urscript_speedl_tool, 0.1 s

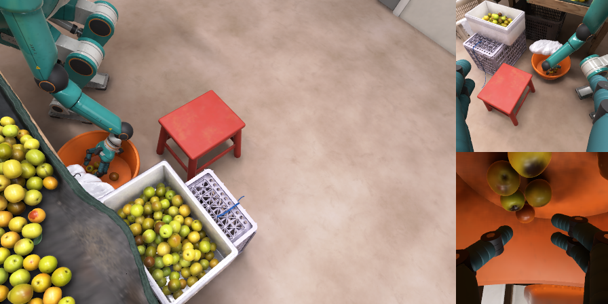R -402 1178 554, -61 71 -37, 59 9 -80, 42, tips 0 -30 145, 12 29 147, -12 29 147. L -13 501 973, -33 52 -79, -91 5 41, 126, tips 0 75 145, 12 -74 147, -12 -74 147. Camera 1241, 12 86 49, 99 -14 0

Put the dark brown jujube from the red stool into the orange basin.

speedl(in_tool([-0.027, -0.024, 0.090, 0.02, 0.02, 0.08]), a=5) # right
rq_move(170) # right
set_thumb([0.000, 0.000, 0.000]) # right
set_index([0.000, 0.000, 0.000]) # right
set_middle([0.000, 0.000, 0.000]) # right
speedl(in_tool([0.000, 0.000, 0.000, 0.00, 0.00, 0.00]), a=5) # left
rq_move(0) # left
set_thumb([0.000, 0.000, 0.000]) # left
set_index([0.000, 0.000, 0.000]) # left
set_middle([0.000, 0.000, 0.000]) # left
